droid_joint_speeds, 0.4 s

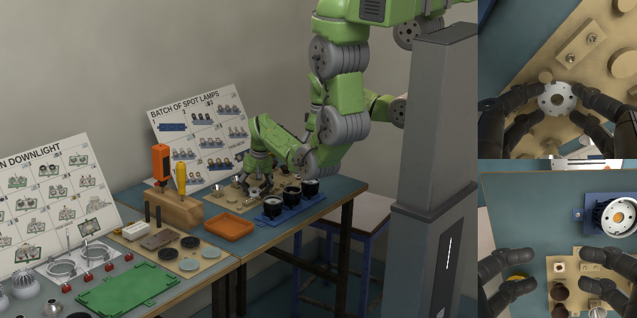R joints -2 -44 77 69 135 127 47, 391 -185 116, 0 0 -100, 0 100 0, 44, tips 18 -30 130, 18 30 131, -18 30 130, -18 -31 131. L joints -22 -13 37 70 31 -92 -89, 491 16 28, 25 -17 -95, 74 67 7, 29, tips 19 23 147, 18 -22 146, -18 -23 147, -18 23 146. Torso joints 796. Base. Camera -807 1560 995, 61 -69 -39, -75 -66 0

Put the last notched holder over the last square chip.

[0.00, 0.00, 0.00, 0.00, 0.00, 0.00, 0.00, 0.64, 0.000, 0.000, 0.000, 0.000, 0.000, 0.000, 0.000, 0.000, 0.000, 0.000, 0.000, 0.000, 0.00, 0.00, 0.00, 0.00, 0.00, 0.00, 0.00, 0.93, 0.000, -0.010, -0.005, 0.000, 0.015, -0.006, 0.000, 0.015, -0.006, 0.000, -0.015, -0.006, 0.000, 0.000, 0.000, 0.000]
